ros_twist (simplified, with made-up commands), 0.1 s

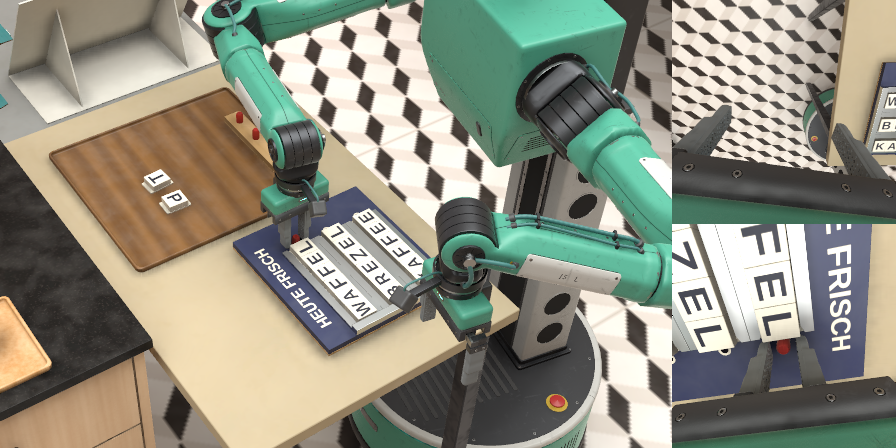R 484 62 38, 0 0 -100, 98 21 0, 27. L 453 530 252, -1 0 -100, 0 -100 0, 110. Base. Camera 1032 1350 1421, -32 -65 -69, -91 40 4

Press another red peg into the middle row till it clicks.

right_twist: {linear: {x: 0.002, y: -0.001, z: 0.055}, angular: {x: 0.00, y: 0.00, z: 0.00}}
right_gripper: {position: 0.027}
left_twist: {linear: {x: 0.000, y: 0.000, z: 0.000}, angular: {x: 0.00, y: 0.00, z: 0.00}}
left_gripper: {position: 0.110}
cmd_vel: {linear: {x: 0.000, y: 0.000}, angular: {z: 0.00}}
